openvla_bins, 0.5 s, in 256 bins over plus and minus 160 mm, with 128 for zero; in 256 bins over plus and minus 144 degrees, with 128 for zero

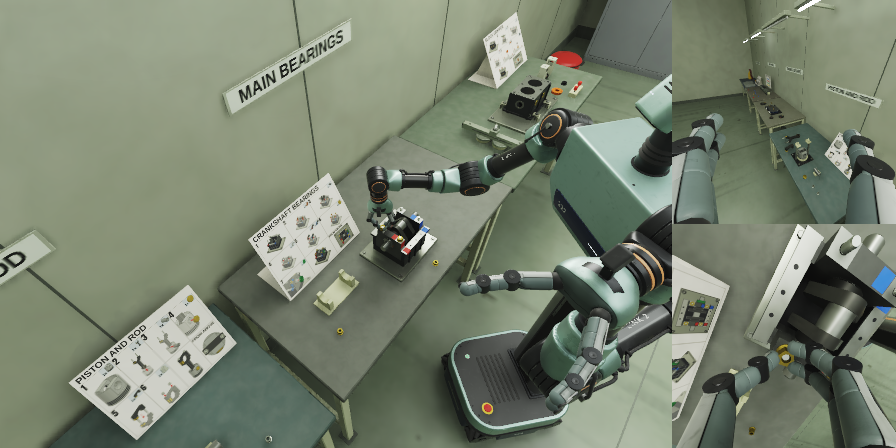R 172 6 1468, 15 65 75, 98 2 -22, 7, tips 0 -13 145, 12 12 146, -12 11 146. L 201 128 446, -89 45 -8, -39 -65 65, 126, tips 0 75 145, 12 -74 147, -12 -74 147. Base. Camera 1315, -7 -64 -77

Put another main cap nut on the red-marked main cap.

130 127 128 129 128 132 0 128 144 118 128 115 121 128 116 122 128 128 128 128 128 128 255 128 128 128 128 128 128 128 128 128 128 128 128
